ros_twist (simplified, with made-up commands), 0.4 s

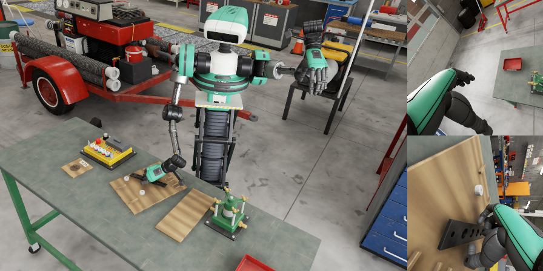R 444 -358 11, -51 -40 -76, 62 -79 0, 28, tips 16 17 107, 16 77 108, 6 43 74, -10 40 66, -21 39 60. L 537 288 643, 0 0 -100, -99 -12 0, 96, tips 15 12 123, 21 -106 124, 4 -106 125, -13 -107 122, -28 -104 102. Base. Camera 1637 -149 1103, -83 4 -55, 0 100 7

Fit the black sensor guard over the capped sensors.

right_twist: {linear: {x: 0.010, y: -0.004, z: 0.008}, angular: {x: 0.00, y: 0.00, z: 0.00}}
right_gripper: {position: 0.028}
right_thumb: {thumb_x: 0.000, thumb_y: 0.000, thumb_z: 0.000}
right_index: {index_x: 0.000, index_y: 0.000, index_z: 0.000}
right_middle: {middle_x: 0.000, middle_y: 0.000, middle_z: 0.000}
right_ring: {ring_x: 0.000, ring_y: 0.000, ring_z: 0.000}
right_little: {little_x: 0.000, little_y: 0.000, little_z: 0.000}
left_twist: {linear: {x: 0.000, y: 0.000, z: 0.000}, angular: {x: 0.00, y: 0.00, z: 0.00}}
left_gripper: {position: 0.096}
left_thumb: {thumb_x: 0.000, thumb_y: 0.000, thumb_z: 0.000}
left_index: {index_x: 0.000, index_y: 0.000, index_z: 0.000}
left_middle: {middle_x: 0.000, middle_y: 0.000, middle_z: 0.000}
left_ring: {ring_x: 0.000, ring_y: 0.000, ring_z: 0.000}
left_little: {little_x: 0.000, little_y: 0.000, little_z: 0.000}
cmd_vel: {linear: {x: 0.000, y: 0.000}, angular: {z: 0.000}}
